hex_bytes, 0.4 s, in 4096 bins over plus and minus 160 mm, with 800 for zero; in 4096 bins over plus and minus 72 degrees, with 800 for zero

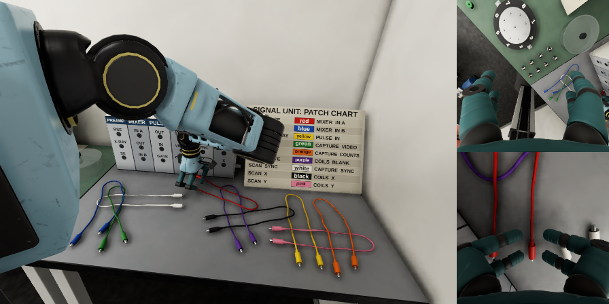R -108 508 660, 3 100 -2, -41 0 -91, 26, tips 19 -21 109, 19 21 109, -19 21 109, -19 -21 109. L -661 158 548, 0 100 0, 69 0 73, 112, tips 19 66 131, 19 -66 131, -19 -66 131, -19 66 131. Base. Camera 520, 1 48 88, 100 -3 0

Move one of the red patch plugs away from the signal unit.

7F47F78AA800800800C5A800800800800800800800800800800800800800800800800800800000800800800800800800800800800800800800800800800
